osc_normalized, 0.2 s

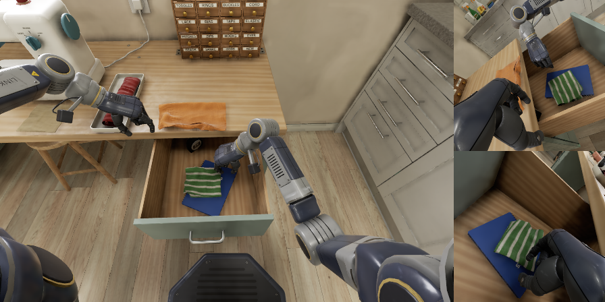R 458 0 108, 0 -7 -100, 4 100 -7, 13, tips 15 27 124, 15 67 125, 7 43 74, -10 40 66, -22 39 60. L 510 270 269, 1 -5 -100, -16 99 -5, 35, tips 15 -12 124, 15 -82 125, 7 -44 74, -10 -40 66, -21 -39 59. Base. Head 0 55. Camera 105 1 744, 57 0 -82, 0 -100 0

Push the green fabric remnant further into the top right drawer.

[0.003, 0.029, -0.031, 0.022, 0.001, 0.014, 0.71, 0.000, 0.000, 0.000, 0.000, 0.000, 0.000, 0.000, 0.000, 0.000, 0.000, 0.000, 0.000, 0.000, 0.000, 0.000, 0.000, 0.000, 0.000, 0.000, 0.000, 0.000, 0.27, 0.000, 0.000, 0.000, 0.000, 0.000, 0.000, 0.000, 0.000, 0.000, 0.000, 0.000, 0.000, 0.000, 0.000, 0.000, 0.000, 0.000, 0.000, 0.000, 0.000]
